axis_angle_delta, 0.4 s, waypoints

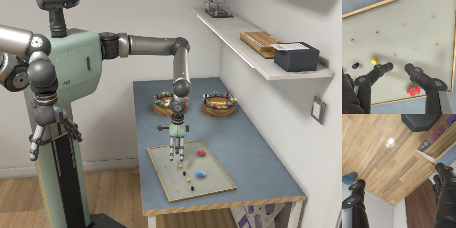R 421 -325 393, 0 0 -100, 0 100 0, 126, tips 0 -75 145, 23 74 147, 0 74 147, -23 74 147. L 440 289 72, 0 0 -100, -56 83 0, 21, tips 0 20 145, 23 -102 130, 0 -18 146, -23 -98 133. Base. Camera 1249 -820 944, -54 71 -45, 80 60 -1

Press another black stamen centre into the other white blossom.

right position: 0.0 -0.1 0.0; rotation: 0.52 -0.78 0.36 0.1
left position: 4.9 -4.2 -1.3; rotation: 0.05 -0.02 -1.00 6.7; gripper: 2.0; thumb: 0.0 -0.1 0.0; index: 0.0 0.0 0.0; middle: 0.0 0.0 0.0; ring: 0.0 -0.4 -0.4
base: 0.0 0.0 -0.1
